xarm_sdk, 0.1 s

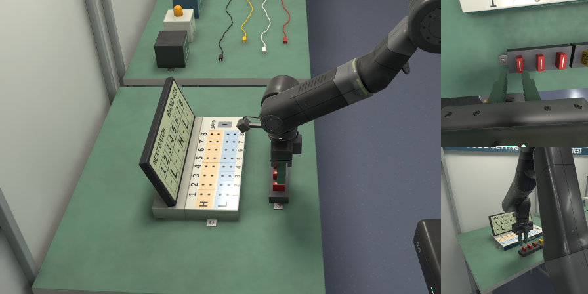R 493 -177 86, 0 0 -100, -6 -100 0, 24. Base. Camera 544 747 947, 7 -77 -64, -100 -4 -7
arm.set_servo_cartesian([493.4, -176.6, 85.8, -179.8, 0.2, -3.2])
arm.set_gripper_position(185)
base.move(0.0, 0.0, 0.0)

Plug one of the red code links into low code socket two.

arm.set_servo_cartesian([493.4, -176.6, 79.0, -179.8, 0.0, -3.2])
